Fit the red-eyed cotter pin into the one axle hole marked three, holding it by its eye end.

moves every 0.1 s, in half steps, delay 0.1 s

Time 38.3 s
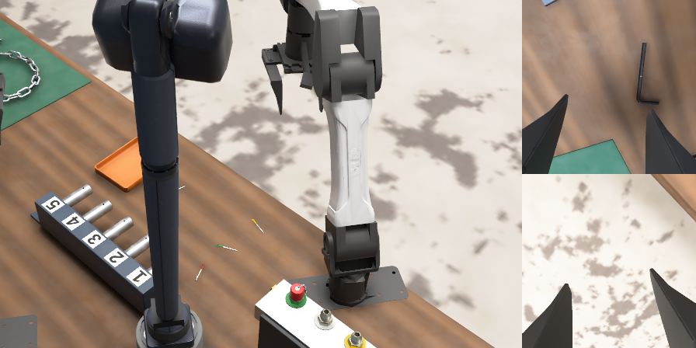C544 R524717513499600498402499481075 L380719484501600499402501480075

hold
R494502489498502501500
R484502472496504501500
R466506442492510501500
R446508410488516502467
R427502392486520503500
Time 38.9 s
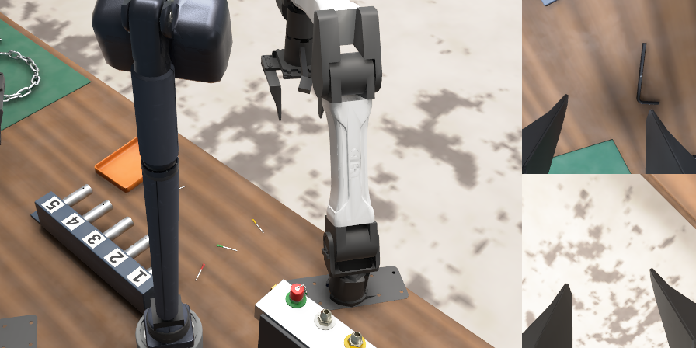C544 R521719506500600492402499483073 L380719484501600499402501480075

R416500383487524505500
R413504380485528507500
R414512377483532506500
R416518377481534506500
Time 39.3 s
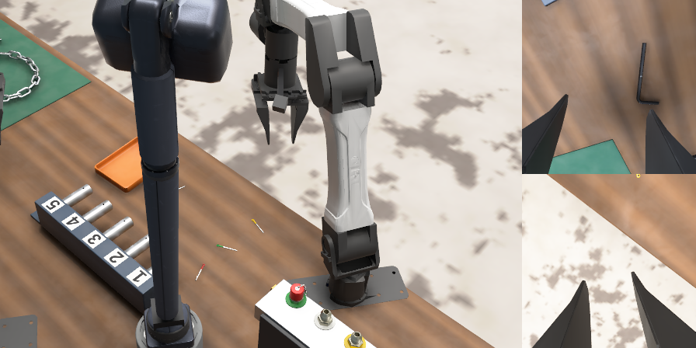C544 R510721488500599483401498490042 L380719484501600499402501480075

R416522378481536506500
R415524381481538506500
R413526382481538506500
R411530382479540507500
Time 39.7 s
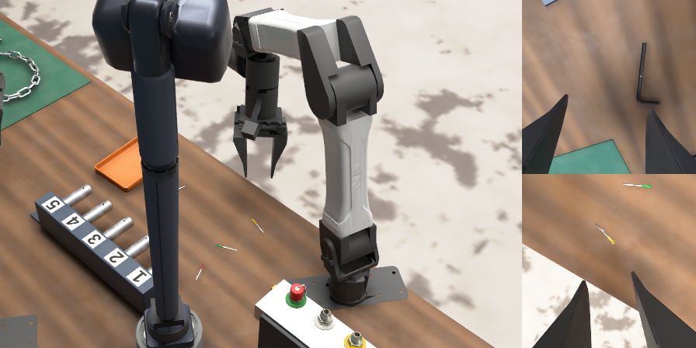C544 R501725469498596472400498502042 L380719484501600499402501480075

R410534385477540508500
R410538385475542508500
R410542389475544508500
R413540401475542508500
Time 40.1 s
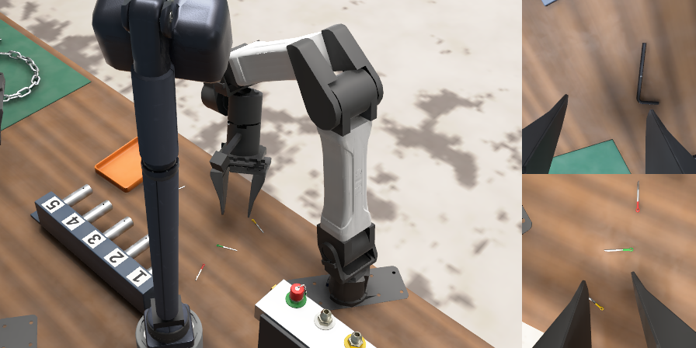C544 R491731451494592461401500515042 L380719484501600499402501480075

R420536415478540510500
R431526439482534510500
R446518459487528511500
R458510476491522510500
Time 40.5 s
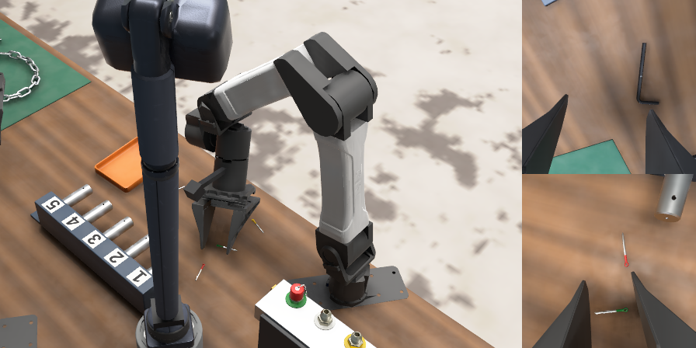C544 R483737439488588453404502528042 L380719484501600499402501480075

hold
hold
hold
hold
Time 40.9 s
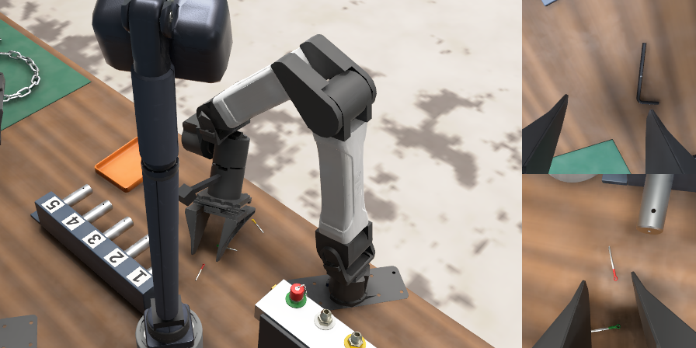C544 R480738438483587453406500533042 L380719484501600499402501480075

R494496494
hold
R494504489496500501500
R490518482496498501500
R490524476494496500500
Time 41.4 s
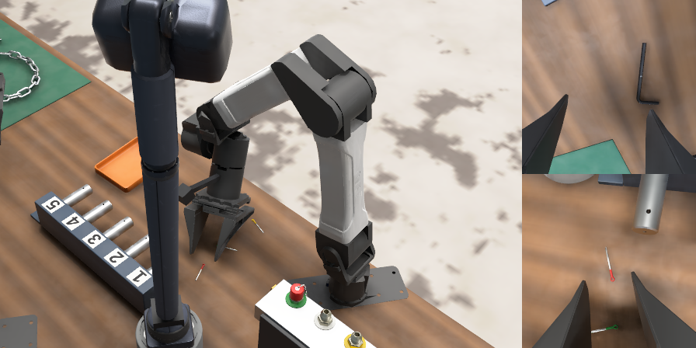C544 R480738438483587453406500534042 L380719484501600499402501480075

R492526475493496498500
R497520478
hold
hold
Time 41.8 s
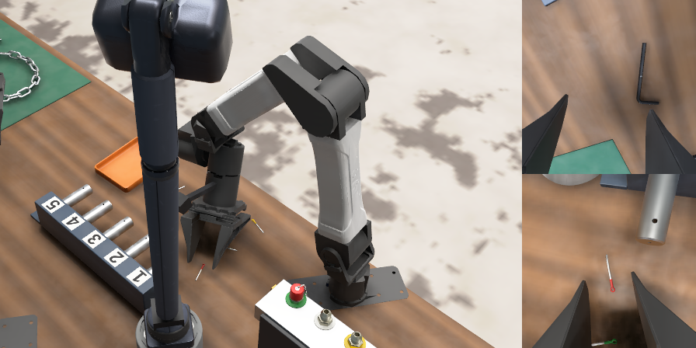C544 R479741436485586452405501531042 L380719484501600499402501480075

hold
R497504492496502501475
R494502496499500504500
R491502499504500507500
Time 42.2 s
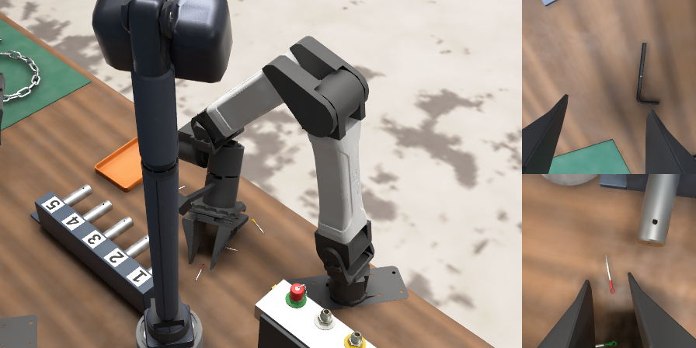C544 R479741436484586452405500531017 L380719484501600499402501480075

hold
R494502496
R500508494500500500500
R506514492497502497500
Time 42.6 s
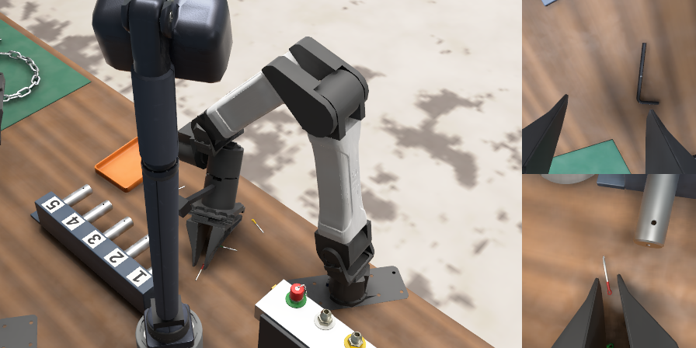C544 R478742436483587453405498531017 L380719484501600499402501480075

R508518491496502493500
R509520490493502492500
hold
hold
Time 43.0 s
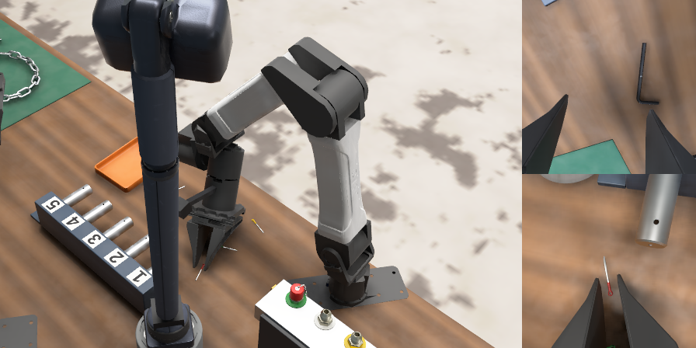C544 R478742436483586452405499531017 L380719484501600499402501480075

hold
R512526504505498490496
R516534516513496487500
R517536518515496489500
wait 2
R518534515513496487497
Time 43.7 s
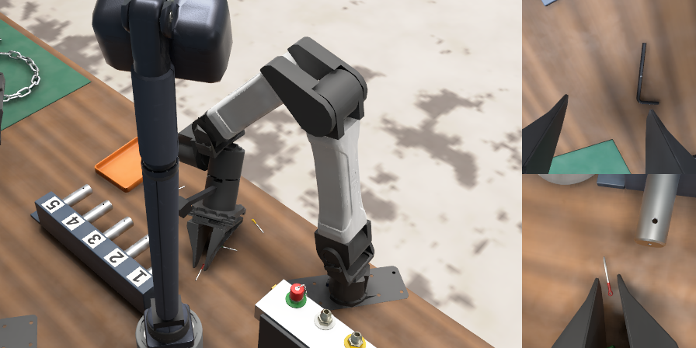C544 R478743436483586452405499531013 L380719484501600499402501480075

hold
R520534514513496487497
hold
R521534512512496485497
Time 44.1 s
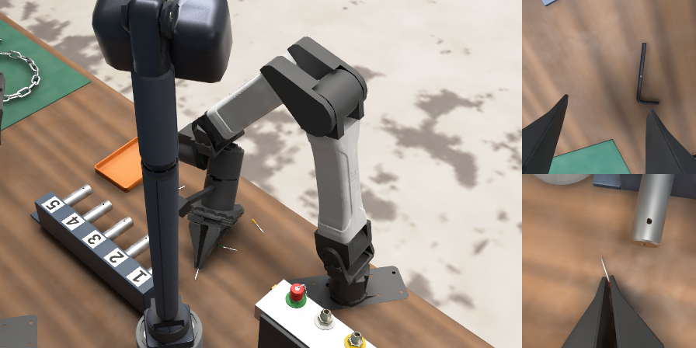C544 R478743436483586453405498532005 L380719484501600499402501480075

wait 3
R508506510509498497500
R494482508506500506500
R494468506504500507500
R497460505503500503500
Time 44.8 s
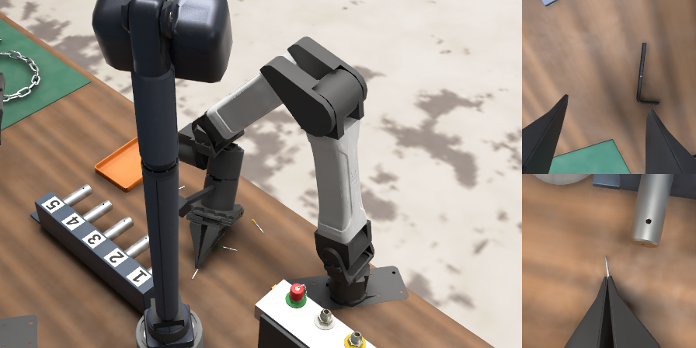C544 R478742436482586453405497532001 L380719484501600499402501480075

R501458504500500500500
R504462505499500496500
R505472503
hold
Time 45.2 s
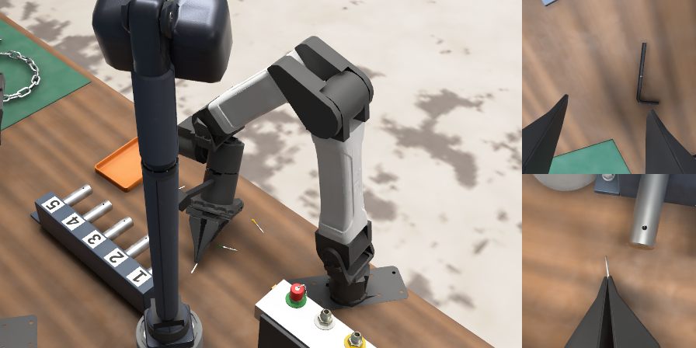C544 R477738437481586453405497532001 L380719484501600499402501480075

hold
hold
R501478510508490510500
R501466516513478521500
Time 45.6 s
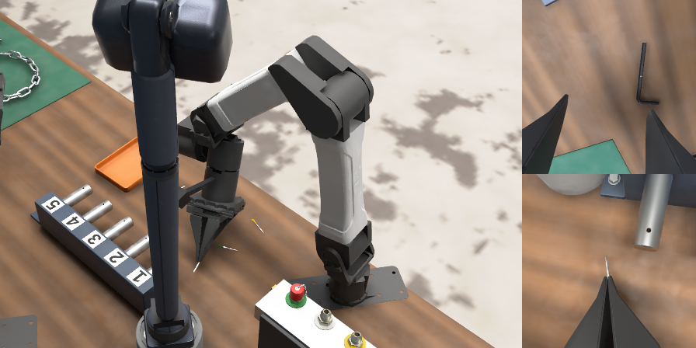C544 R478737436483586451405500532001 L380719484501600499402501480075

R500450525523462537500
R499436534529448549500
R498432537534436558500
R496432539538430561500
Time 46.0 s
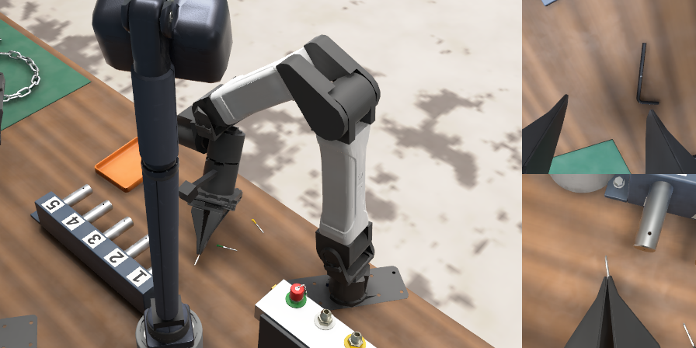C544 R478732439478587456403484518001 L380719484501600499402501480075

R492436539538424563500
R488440538537422566500
R481442538535422566500
R475446538536422568500
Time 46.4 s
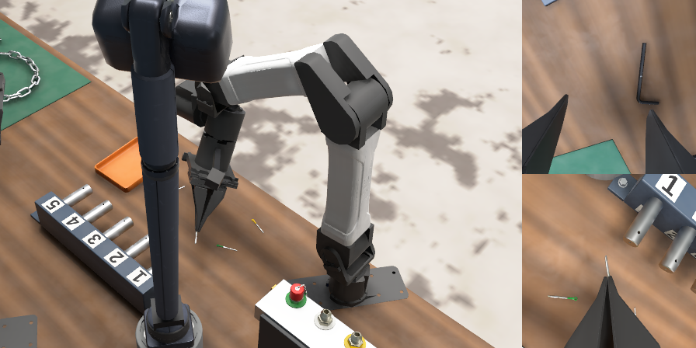C544 R476724445467587462410459483001 L380719484501600499402501480075

R468450536536422568500
R464454536536420570500
R457462534536420568500
R452470533536422568500
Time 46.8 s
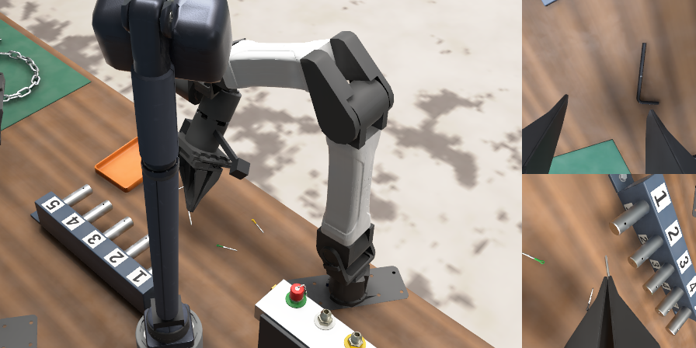C544 R472718450455582464437442448001 L380719484501600499402501480075

R450480532535422566500
R446486529533422567500
R441490526536422568500
R436490524537422572500
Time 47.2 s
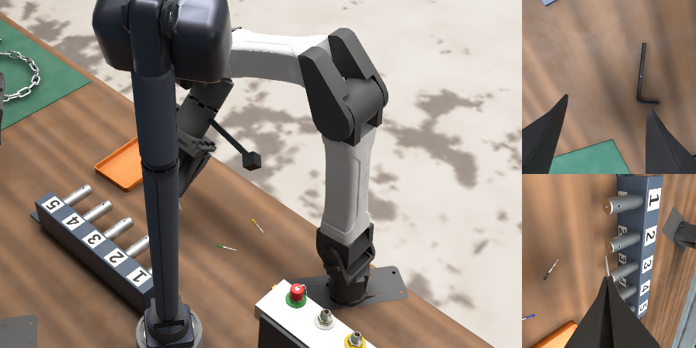C544 R467715454447575460470439426001 L380719484501600499402501480075

R434494518537422572500
R434498512538420574500
R433502502538420574500
R434506493538420574500
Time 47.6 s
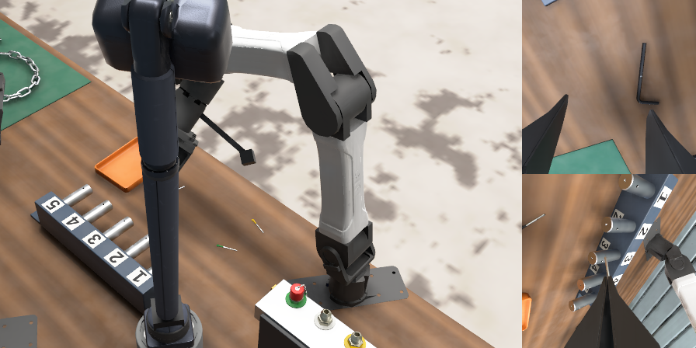C544 R459715457441565451518452414001 L380719484501600499402501480075

R436508486538420574500
R437510481536422574500
R442510479534430569500
R451510479529438562500
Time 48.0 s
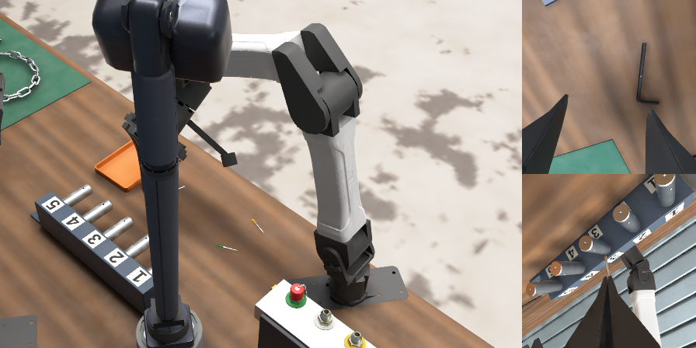C544 R452717455442556441557476422001 L380719484501600499402501480075

R461508479523452549500
R469504483515464539500
R477502489509476527500
hold
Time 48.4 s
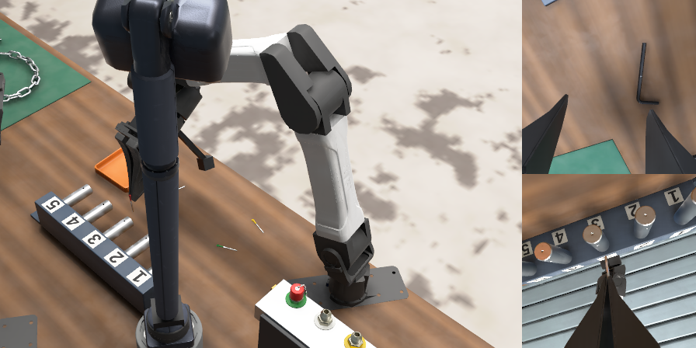C544 R448719453445552435576498435001 L380719484501600499402501480075

hold
hold
hold
R489504498508500504500
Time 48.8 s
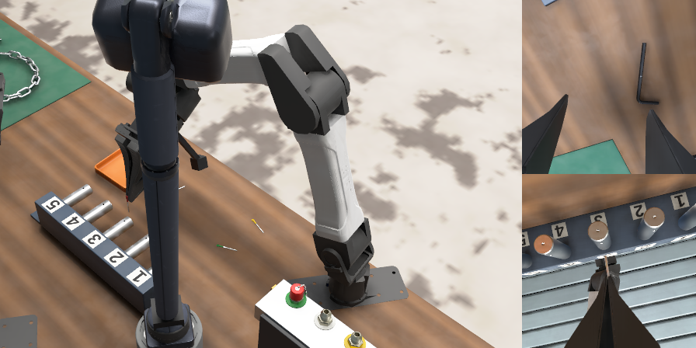C544 R447719453445551434578503438001 L380719484501600499402501480075

R487506498517504501500
R487510494520504502500
R490510491521504499500
R494502494
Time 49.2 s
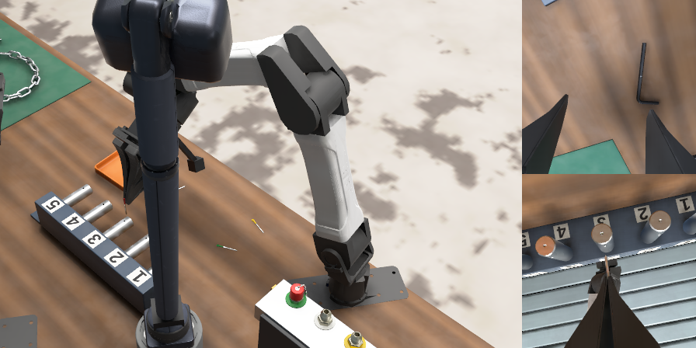C544 R446721451445553435578505438001 L380719484501600499402501480075

R494498496514502504500
hold
hold
hold
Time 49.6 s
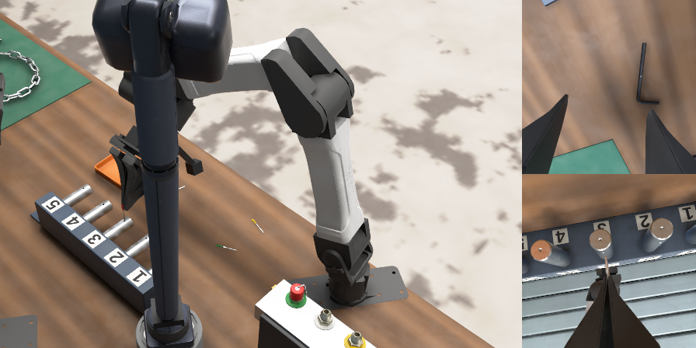C544 R445721450445556438578509438001 L380719484501600499402501480075

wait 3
R499492496501498504500
R496492495500496506500
R496492495500494506500
hold
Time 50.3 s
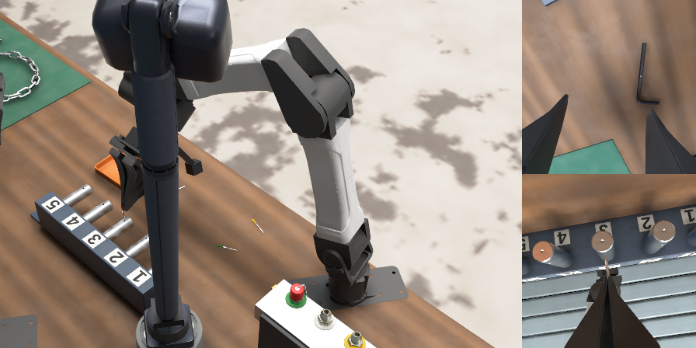C544 R445721451444556439578510438001 L380719484501600499402501480075

hold
R498492494
hold
hold
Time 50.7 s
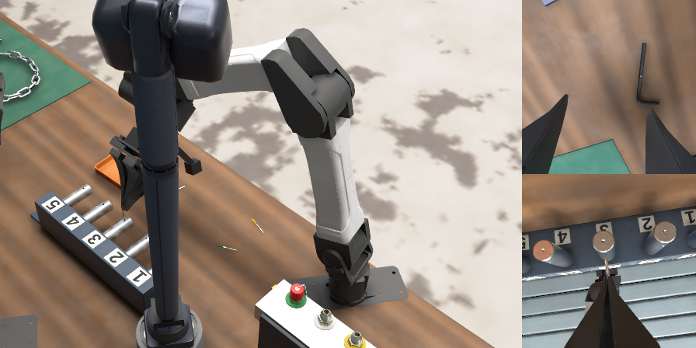C544 R445722451445556438579511439001 L380719484501600499402501480075

R498492494497498503500
R497492492495498504500
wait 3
R498494494
hold
hold
R499506496497500499500
R501516497496500495500
R502520499
R502522499496500493500
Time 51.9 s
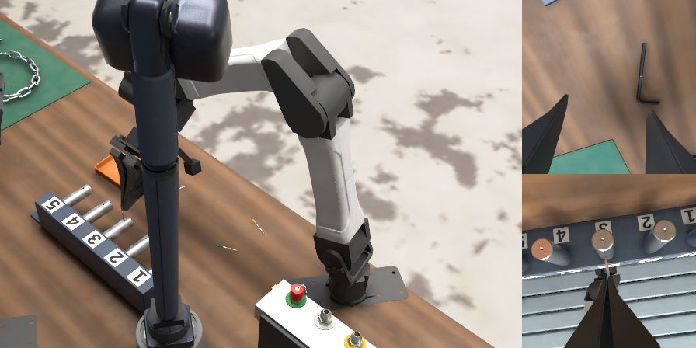C544 R445722451445555438579511439001 L380719484501600499402501480075

R502524499
R501522497496500493500
hold
hold
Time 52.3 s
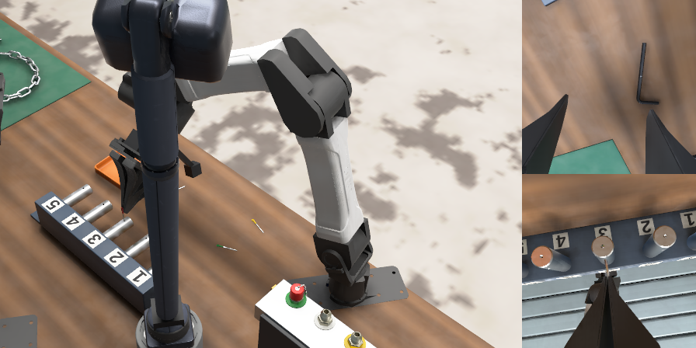C544 R445723451445556437579509439001 L380719484501600499402501480075

R500514500
hold
hold
R498516501496500501500
R498518501496498506500
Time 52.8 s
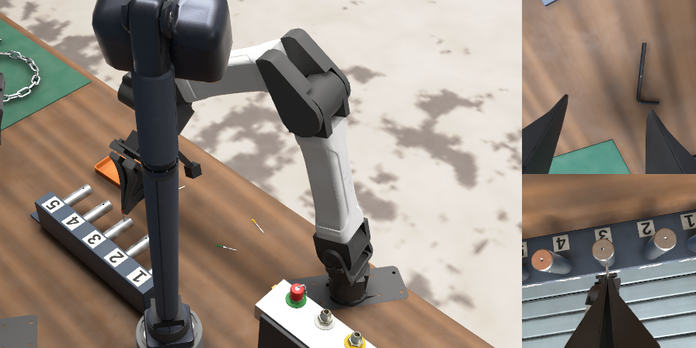C544 R445724451445556437579509439001 L380719484501600499402501480075

R498520501494498506500
R499524498
R499524498493498504500
R501524497493498504500
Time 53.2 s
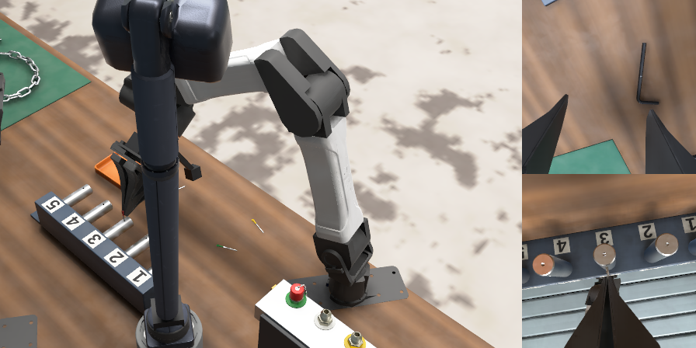C544 R445725451445554437579509439001 L380719484501600499402501480075

R501522497
hold
R501516497
hold
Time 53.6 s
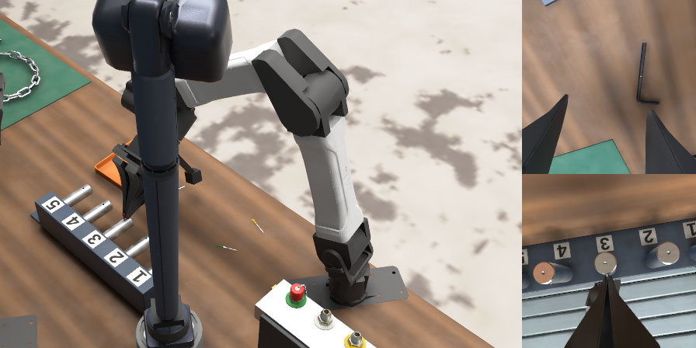C544 R445727451444553436579510439001 L380719484501600499402501480075

hold
R502504499498500501521
R500498500500500500500
hold
R501494502
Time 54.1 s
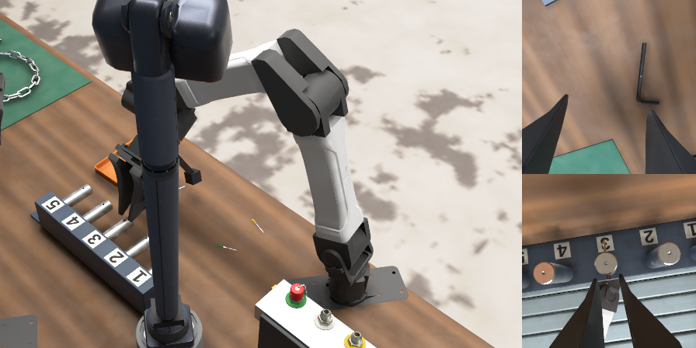C544 R445727451444553436579510439022 L380719484501600499402501480075

R501482504503502503500
R505466509505504509500
R514444523509508514500
R525424536513514519500
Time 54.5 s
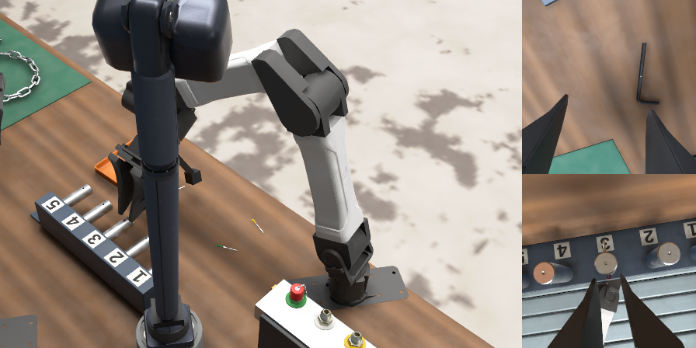C544 R445726451444553437579511439022 L380719484501600499402501480075

R531422547513518521500
R535436547512518517500
R529458537508516510500
R524478526504512505500
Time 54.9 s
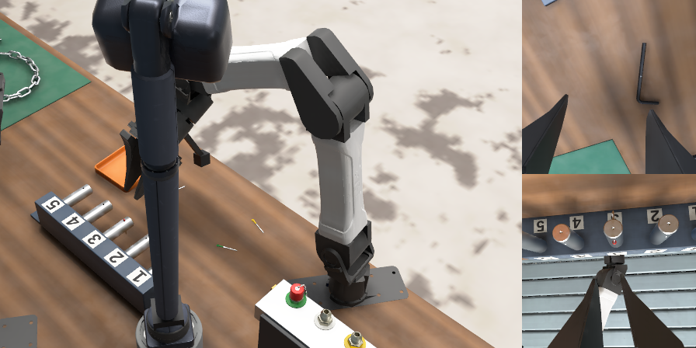C544 R449715458434551445572522434022 L379719484501600499402501480075

hold
R511494507501504502500
hold
hold
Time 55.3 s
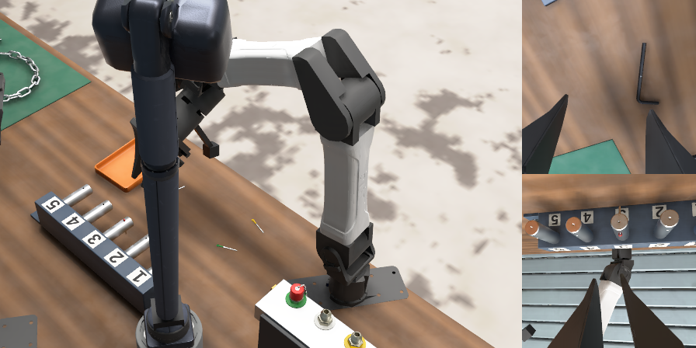C544 R451714460432551448569523432022 L380719484501600499402501480075

hold
hold
hold
hold
